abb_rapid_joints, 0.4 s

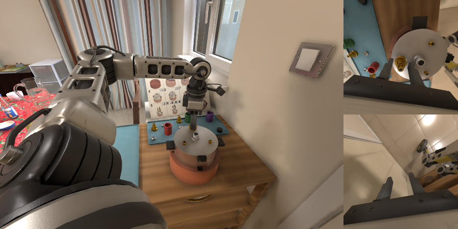R joints 83 117 -73 133 -80 96 -25, 211 -431 194, 0 0 -100, -66 75 0, 44. L joints 121 72 -122 102 -81 86 163, 412 383 174, 0 0 -100, -71 -71 0, 40. Torso joints 379. Base. Head 55 33. Camera 91 73 493, 48 69 -54, 82 -57 0
T_ROB_R: MoveAbsJ [82.9,117.5,-73.3,133.3,-80.3,95.5,-24.6], vmax, fine, tool0;
T_ROB_R: g_MoveTo 44.2;
T_ROB_L: MoveAbsJ [121.3,71.6,-122.2,102.3,-81.1,86.0,162.7], vmax, fine, tool0;
T_ROB_L: g_MoveTo 40.2;
Set_torso [378.8];
Set_base [0.0,0.0,0.0];
Set_head [55.0,32.5];

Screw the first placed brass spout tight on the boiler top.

T_ROB_L: g_MoveTo 0.2;
